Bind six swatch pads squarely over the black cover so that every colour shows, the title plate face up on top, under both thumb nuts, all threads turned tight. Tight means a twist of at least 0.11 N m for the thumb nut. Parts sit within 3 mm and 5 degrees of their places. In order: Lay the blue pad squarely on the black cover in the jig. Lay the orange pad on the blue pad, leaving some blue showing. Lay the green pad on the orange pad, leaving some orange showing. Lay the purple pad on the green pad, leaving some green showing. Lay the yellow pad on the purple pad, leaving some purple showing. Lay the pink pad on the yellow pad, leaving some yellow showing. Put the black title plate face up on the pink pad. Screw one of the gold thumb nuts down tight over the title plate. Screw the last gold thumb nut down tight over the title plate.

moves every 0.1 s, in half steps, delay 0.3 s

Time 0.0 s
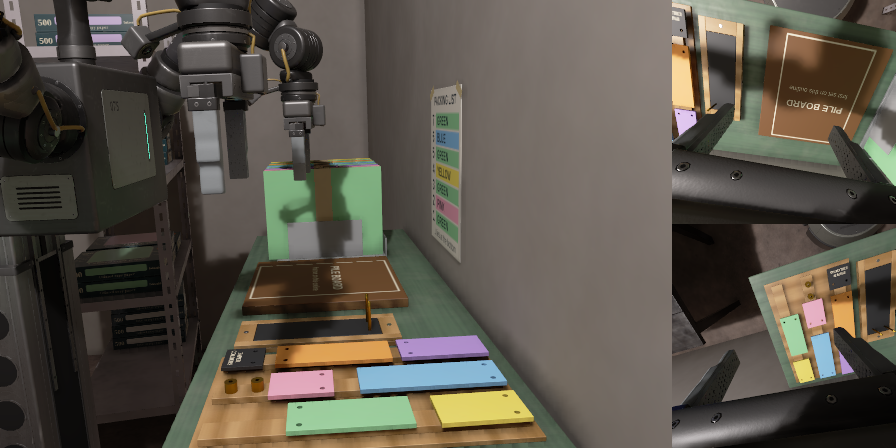C510 R468510387500600500505500600110e406428378 L483521494500600500504500600110e448423546

hold
B499500504
B495500515
B490500532
R499498504 L498498505 B485499547
L498498507 B481499559
R500496506 B478499567
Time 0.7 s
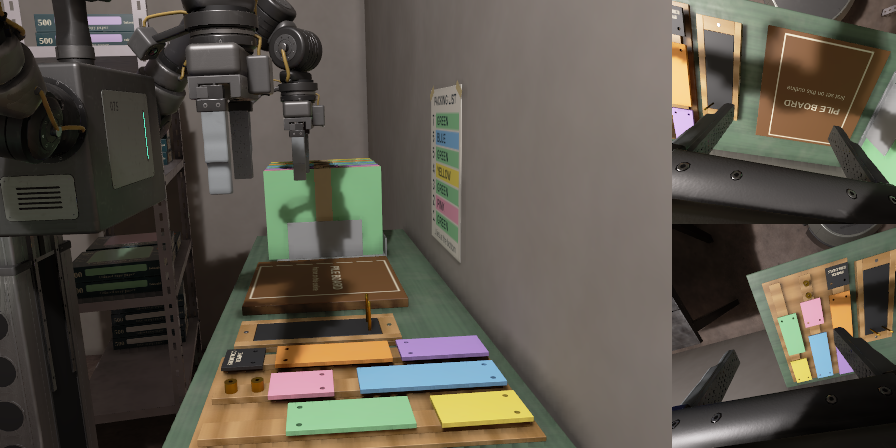C510 R470511389500600500502500600110e408428378 L482521496500600500502500600110e447423547

L499500503 B476498573
R500500500 B476498574
B477498572
B479499564
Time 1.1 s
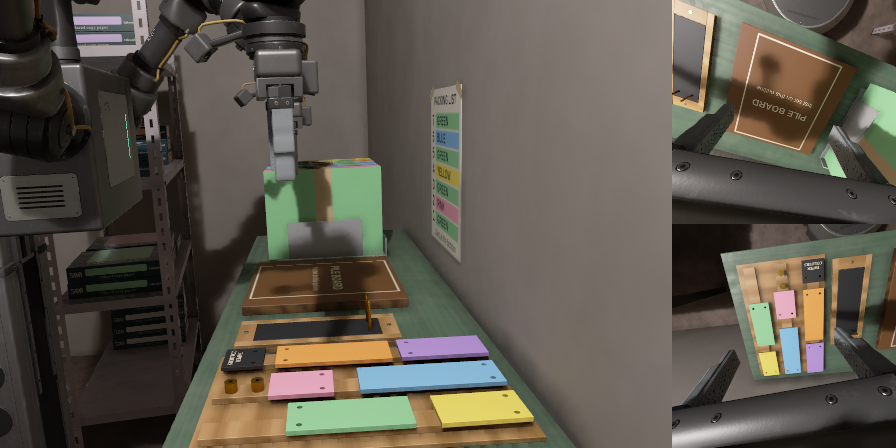C510 R482510409500600500484500599110e421428386 L475521517500600500484500599110e433423559

B482499555
B485499544
L501500497 B490500531
R499500498 L501500497 B495500515
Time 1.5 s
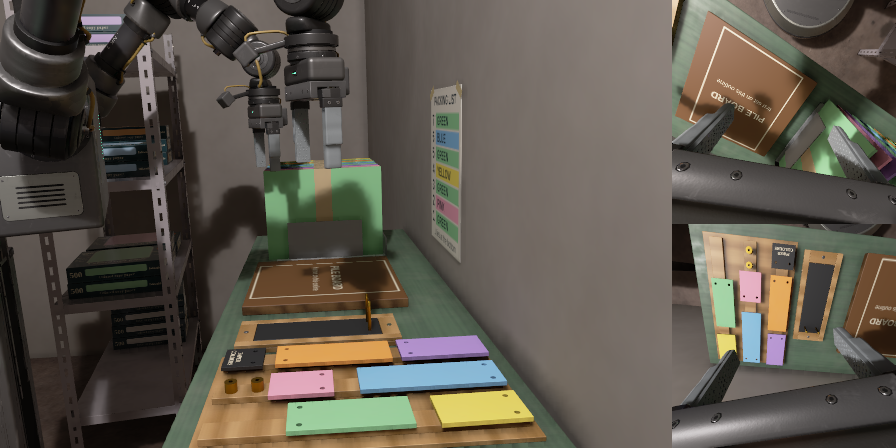C510 R491510433500600500465500594110e437428399 L462521538500600500464500593110e412422571

R501500496 L503500497
R501502496
hold
hold
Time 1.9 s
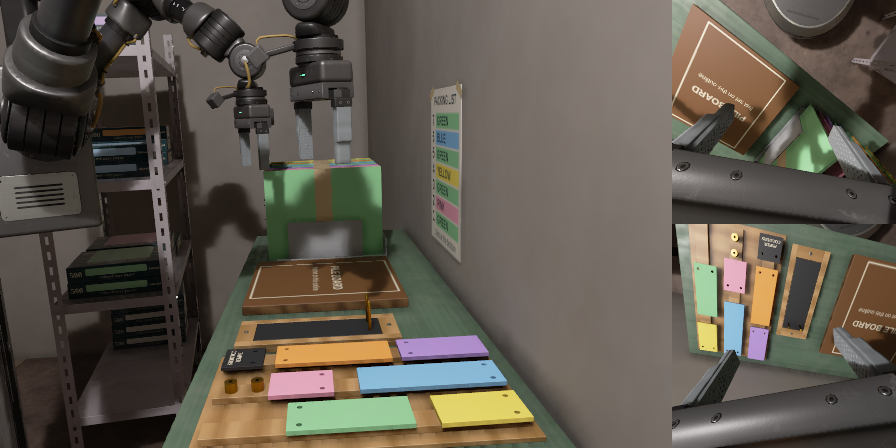C510 R492510443500600500458500591110e442428406 L455521544500600500457500590110e401422574

L498500501
hold
hold
hold
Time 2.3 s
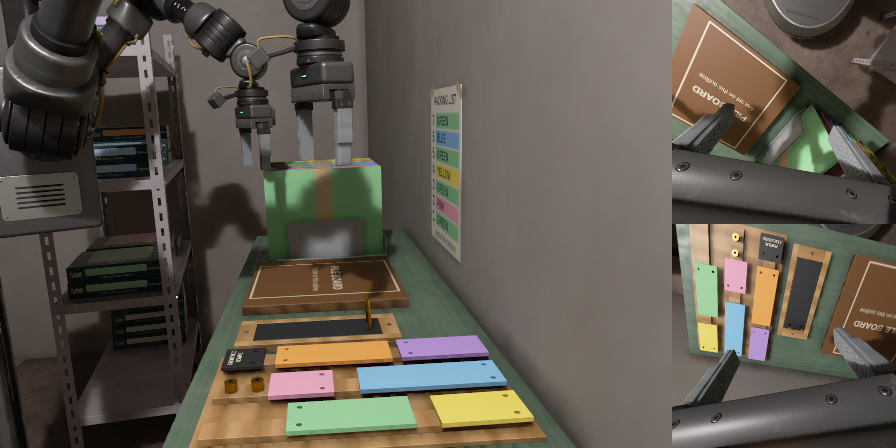C510 R493510442500600500458500591110e442428405 L456521544500600500458500591110e401423574

R500502500 L500502500
R498514501e500514500 L498514501e500514500
R498532501e500532500 L498532501e500532500
R500548500e502546499 L500548500e500546500
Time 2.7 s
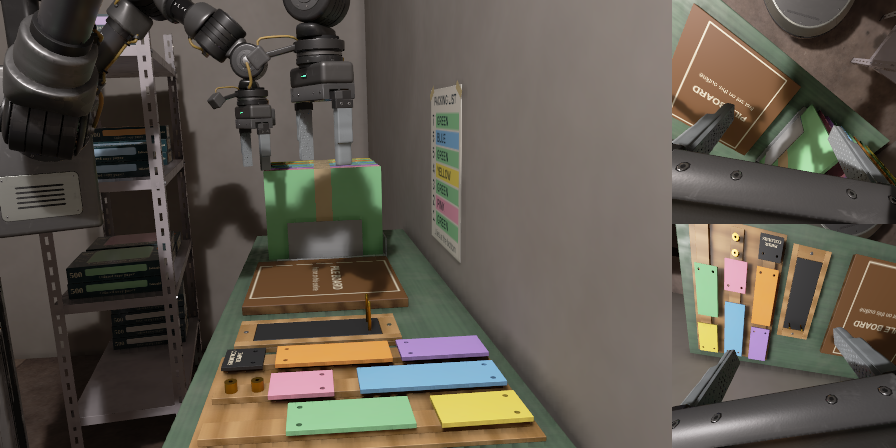C510 R493510442500600500458500591110e442428405 L456521544500600500457500591110e401423574

R502554499e504550499 L502554499e503550501
R500552500e504548499 L500552500e503548501
R498544501e500544500 L498544501e500544500
R499528503e495536504 L499528503e494536500
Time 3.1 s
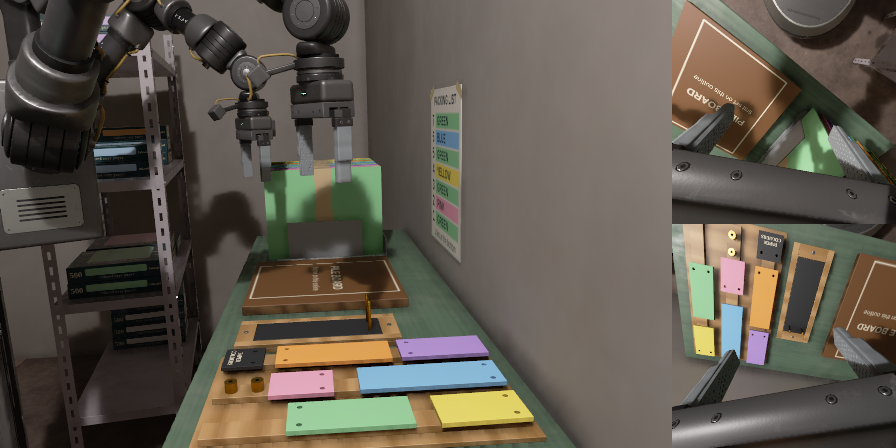C510 R493518442500600500458500591110e442434405 L456528544500600500457500591110e402428574

hold
L500500500
hold
hold
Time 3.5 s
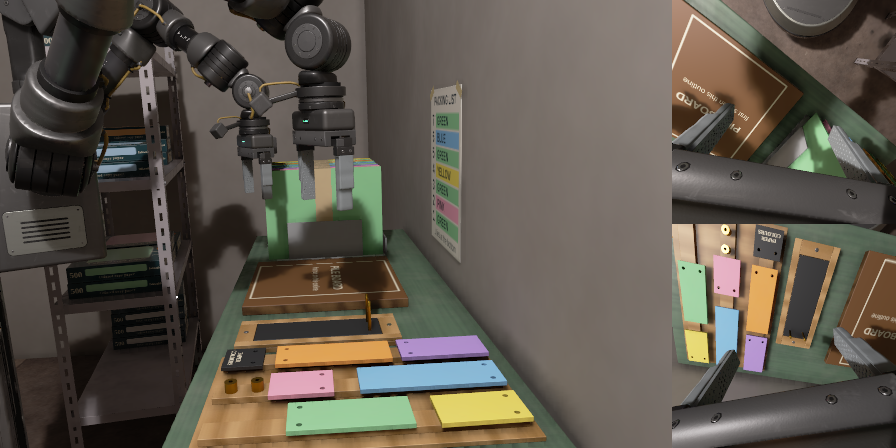C510 R493526442500600500458500591110e442443405 L456536544500600500457500591110e402437574

hold
R510506492500500500460
R519512483500502500460
R539526465500506500460
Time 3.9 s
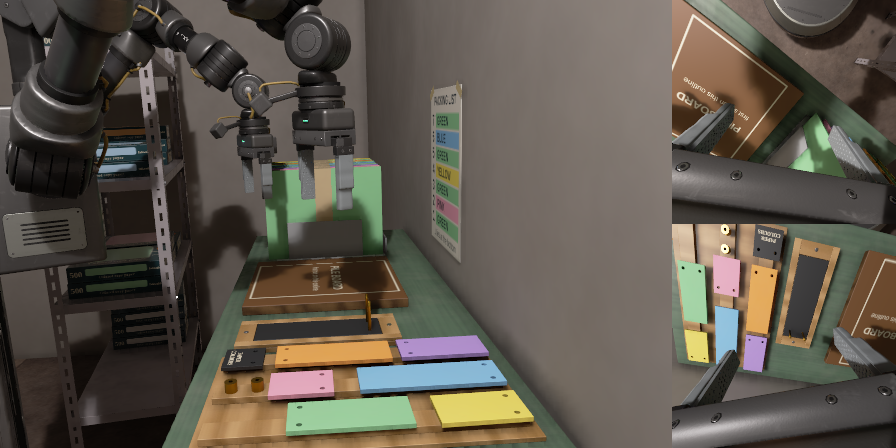C510 R493525442500600500458500591110e442443405 L456536544500600500457500591110e401438574

R557538451500510500465
R570548440500516500500
R577552435500522500500
R577552435499524498500
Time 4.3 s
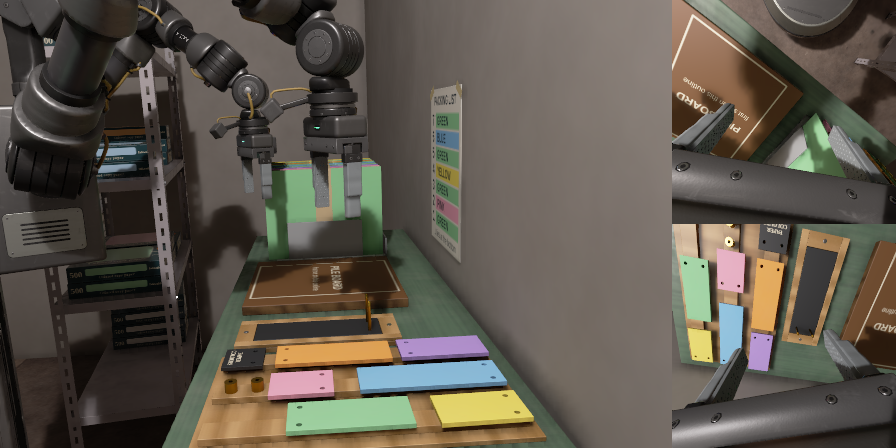C510 R498529437500600500460500592082e444445405 L456536544500600500457500591110e401438574

R579552435499526498500
R575556436499526498500
R574564439497526499500
R568574445497524499500
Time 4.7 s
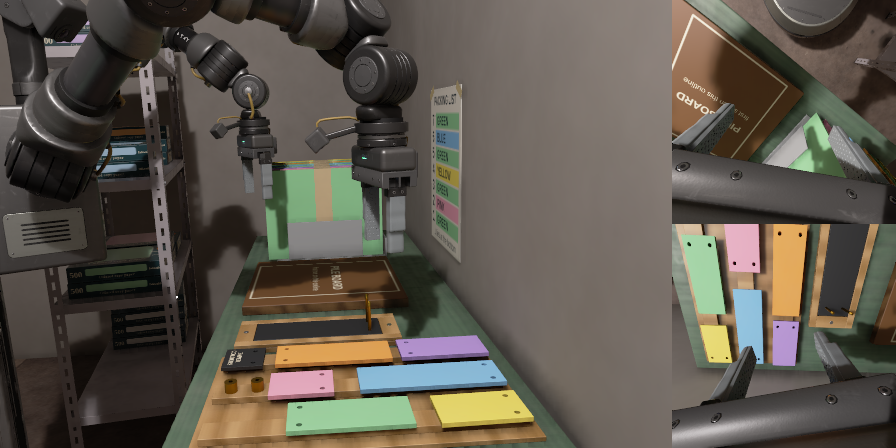C510 R513539425499600501474499596068e453452407 L456536544500600500457500591110e401438574

R562582451499522498500
R545588464501518497500
R531586472499512498500
R516568486
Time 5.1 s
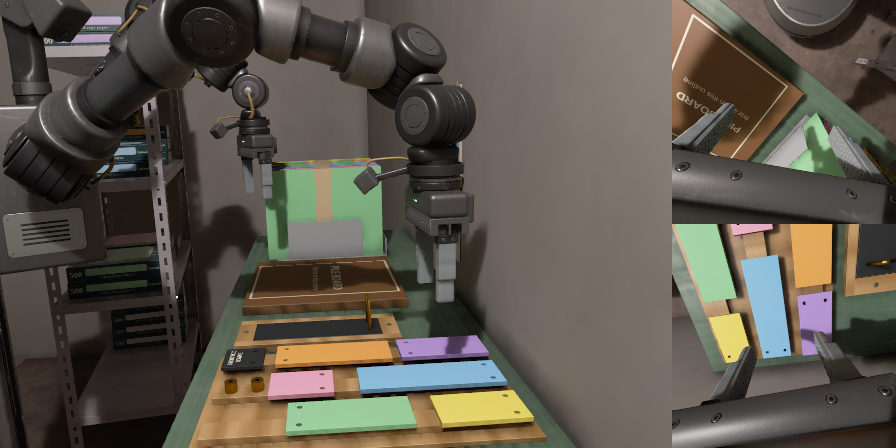C510 R528552413499600500491500600068e464463412 L456536544500600500457500591110e401438574

R507544496
R501520502
hold
hold
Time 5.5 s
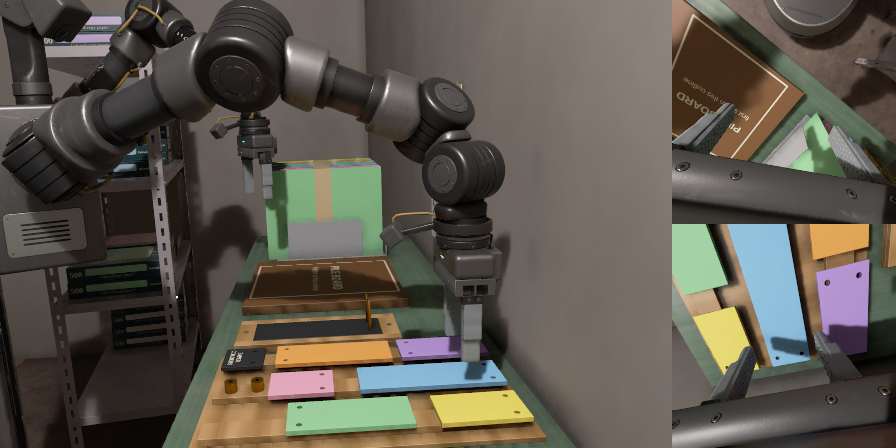C510 R533568408499600500498500600068e471476414 L456536544500600500457500591110e401438574

hold
R500508500
R500516500
R499526498
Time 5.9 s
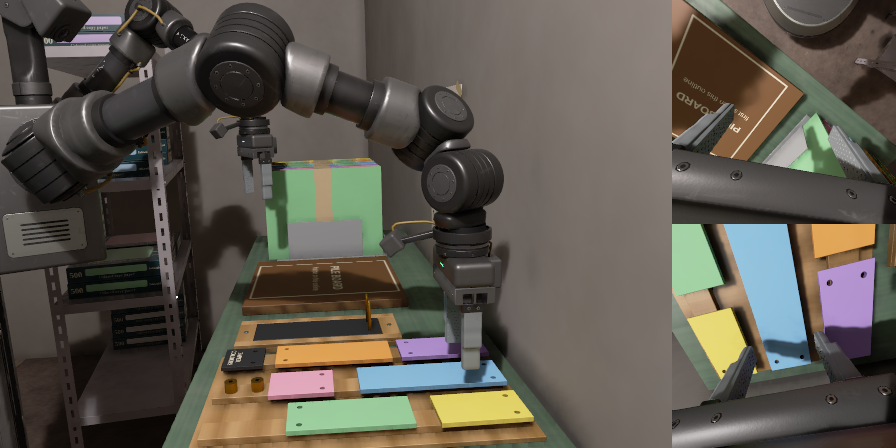C510 R533569408500600499498501600068e472478413 L456536544500600500457500591110e401438574

R499530498
R499528498
R500520500
R501510502
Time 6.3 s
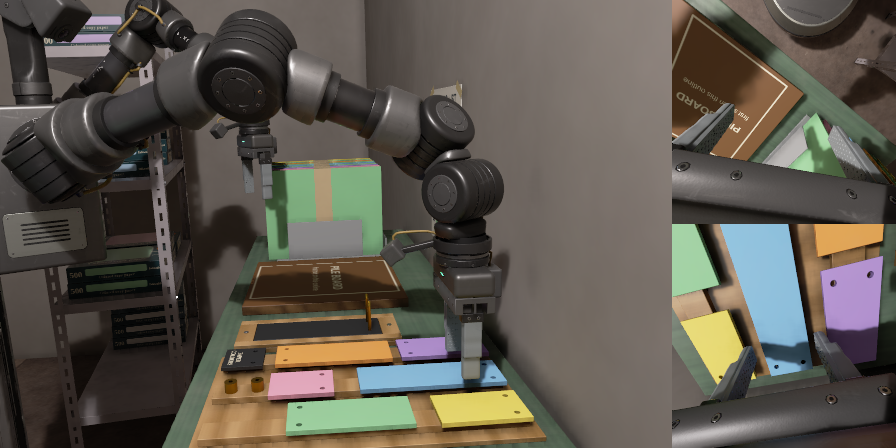C510 R533573408500600500498500600068e472479413 L456536544500600500457500591110e401438574

hold
hold
R500500500500500500460
R500500500500500500460
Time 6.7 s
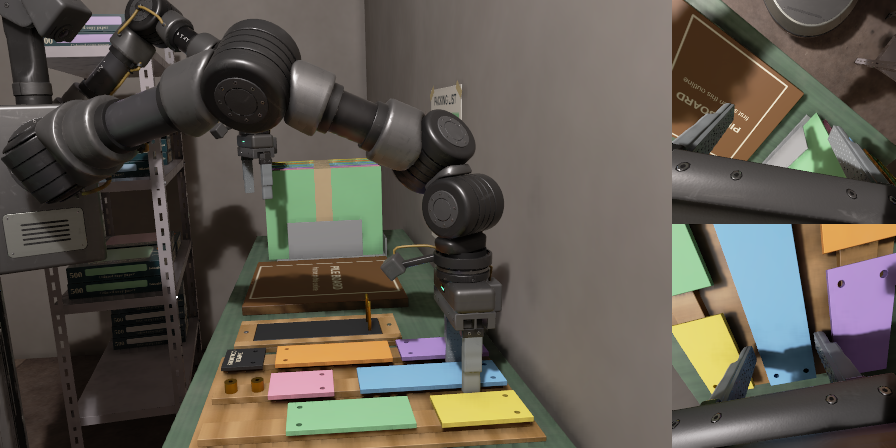C510 R533577408500600499498501600068e473482413 L456536544500600500457500591110e401438574

R500500500500500500460
R498498501500500500460
R498498501500500500490
R500498500500500500490
R500498500500500500490
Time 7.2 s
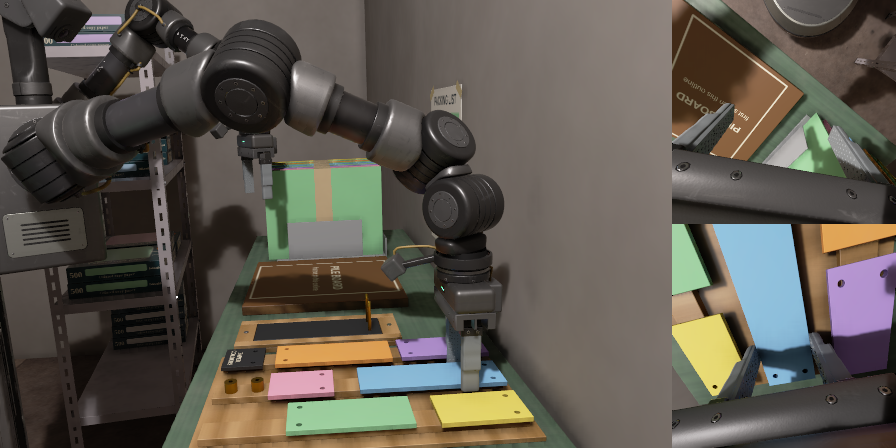C510 R533577408500600499498501600057e473482413 L456536544500600500457500591110e401438574

R500486500
R497468503
R487446517
R473432537
R454440562
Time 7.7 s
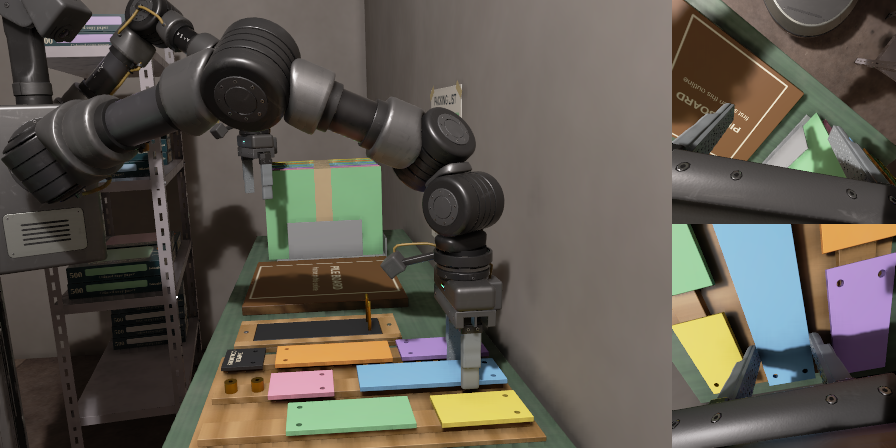C510 R533575408500600500498500600057e473482413 L456536544500600500457500591110e401438574

R439460580
R433482587
R438496583
R452502563
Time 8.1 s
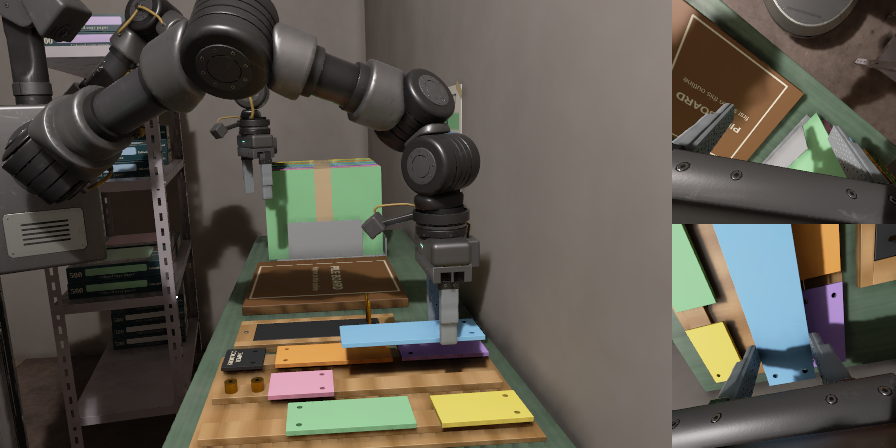C510 R527564416501600499498501600057e468472410 L456536544500600500457500591110e402438574

R469502540
R486500520
R494500508
hold
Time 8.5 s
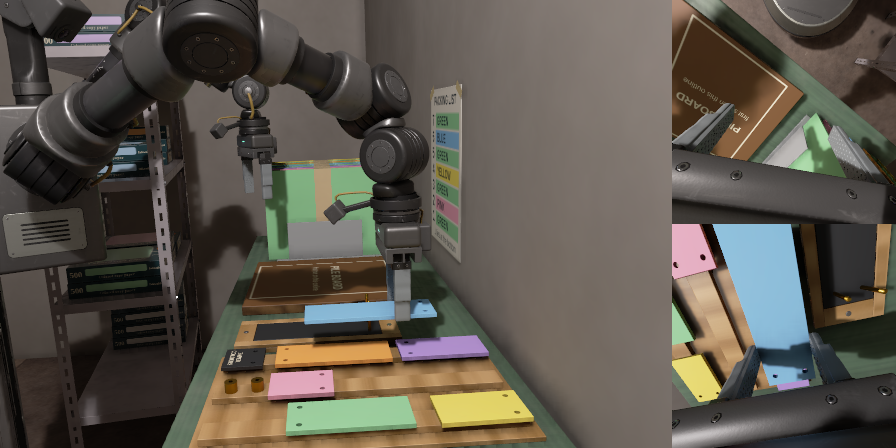C510 R516563431500600499498501600057e464468407 L456536544500600500457500591110e402438574

hold
hold
R493500511
R483500523
R465500546
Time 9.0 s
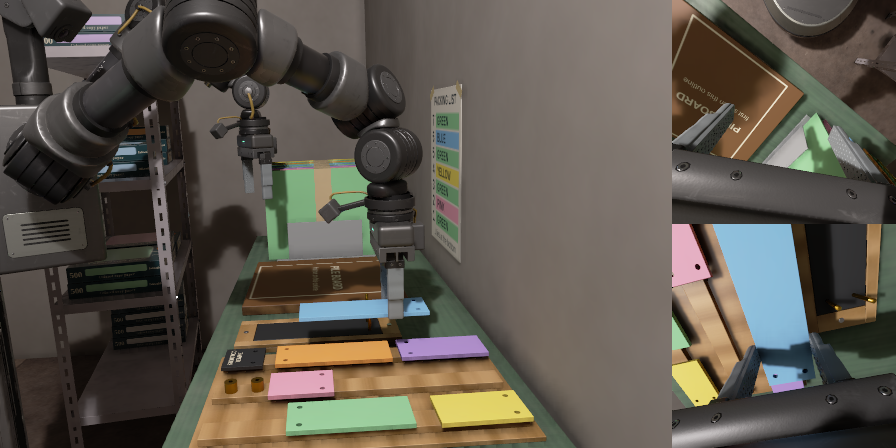C510 R515563433500600499498501600057e463468407 L456536544500600500457500591110e401438574

R451500566
R444502576
R445502574503498501500
R456502557
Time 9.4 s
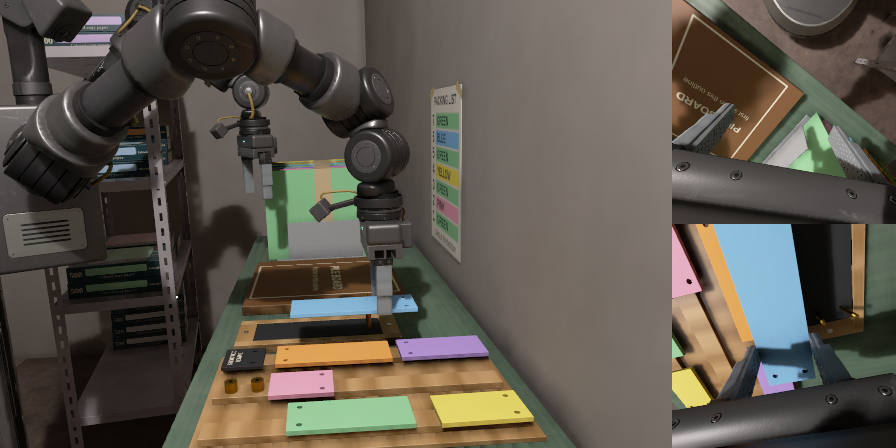C510 R510563439500600499498501600057e463467407 L456536544500600500457500591110e401438574

R471502538
R487504517
R496508508
R499512503
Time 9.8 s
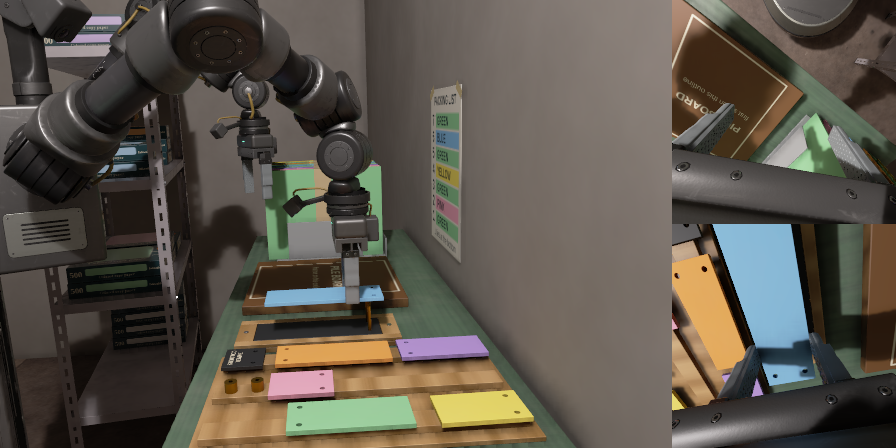C510 R500564452500600500497500600057e464465410 L456536544500600500457500591110e401438574

R498516501
R498520501
R500526500
R500536500
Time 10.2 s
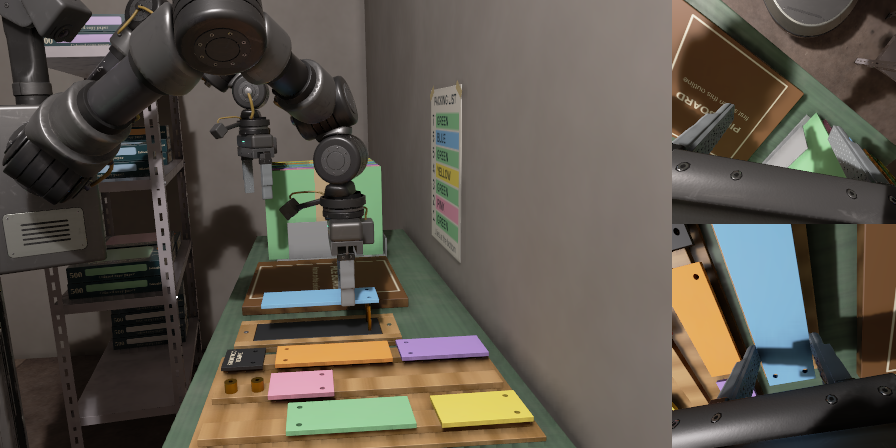C510 R499566454500600500497500600057e465465411 L456536544500600500457500591110e401438574

R500544500
R500540500
R500532500500500500511
hold
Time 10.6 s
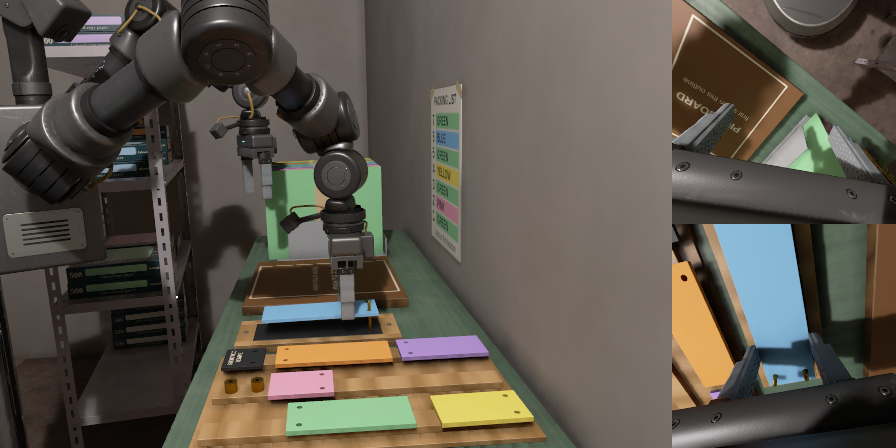C510 R499572454500600500497500600057e467468412 L456536544500600500457500591110e401438574

R500504500
hold
hold
hold
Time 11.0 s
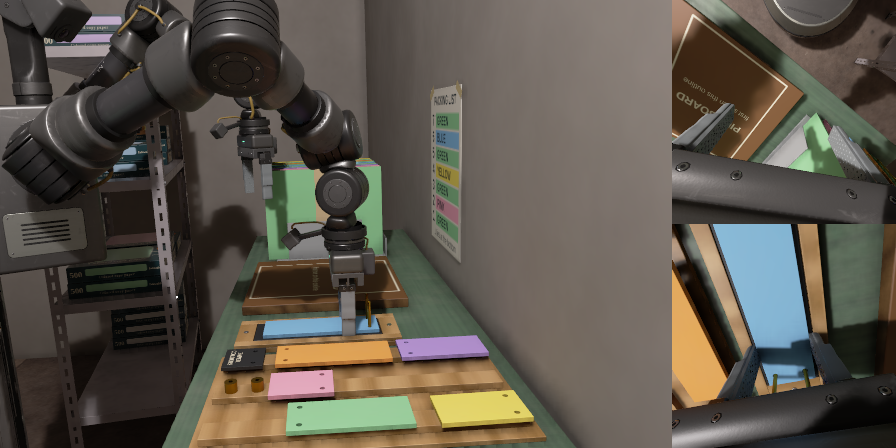C510 R499577454499600500497500600065e469472413 L456536544500600500457500591110e401438574

R500488500
R500472500
R497444499
R495428491
R483436468
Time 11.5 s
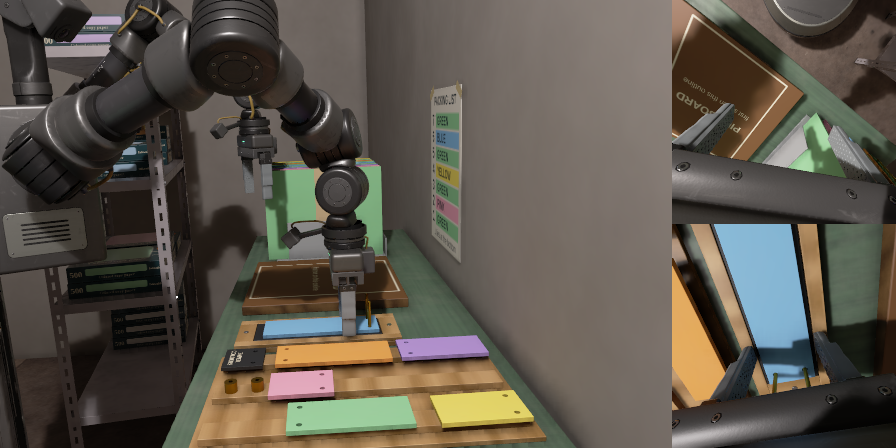C510 R499576454500600500497500600068e469472412 L456536544500600500457500591110e401438574

R467458440500502500500
R456482416
R452500404
R454520410498502501500
